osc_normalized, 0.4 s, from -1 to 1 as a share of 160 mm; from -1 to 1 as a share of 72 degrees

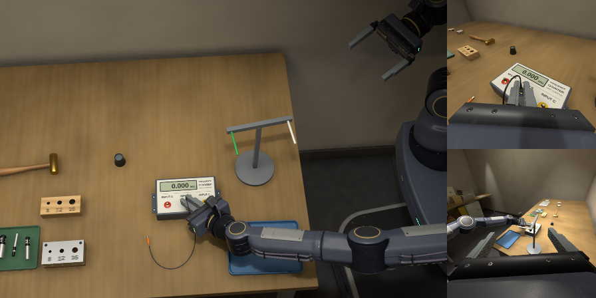R 280 -270 1191, 89 40 -22, 41 -91 1, 110. L 775 -134 866, 49 -76 -43, -87 -48 -12, 8. Camera 831 564 2423, -10 -47 -88, -98 20 1

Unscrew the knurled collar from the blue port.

[-0.003, 0.002, 0.001, 0.000, 0.000, 0.000, -1.00, -0.003, -0.005, -0.003, -0.029, 0.031, 0.183, 1.00]
